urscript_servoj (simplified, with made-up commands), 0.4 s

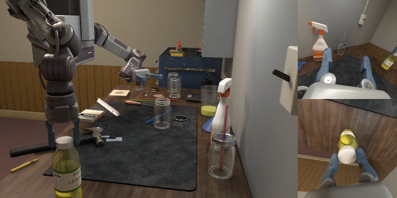R joints 159 56 -26 79 44 -40 -22, 267 -590 196, 0 1 -100, 89 45 0, 41. L joints 59 24 79 113 -40 34 45, 401 -85 251, 70 -71 0, -71 -70 0, 72. Torso joints 645. Base. Camera 570 -1164 483, -16 95 -28, 99 17 1
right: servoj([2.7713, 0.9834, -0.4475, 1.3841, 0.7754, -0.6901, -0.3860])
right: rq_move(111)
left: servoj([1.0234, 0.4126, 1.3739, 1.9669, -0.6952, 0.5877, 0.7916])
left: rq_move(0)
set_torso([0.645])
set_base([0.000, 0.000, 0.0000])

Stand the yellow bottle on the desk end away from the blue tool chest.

right: servoj([2.7018, 1.0333, -0.4439, 1.3208, 0.7274, -0.6757, -0.4054])
right: rq_move(144)
left: servoj([1.0230, 0.4115, 1.3740, 1.9656, -0.6960, 0.5875, 0.7910])
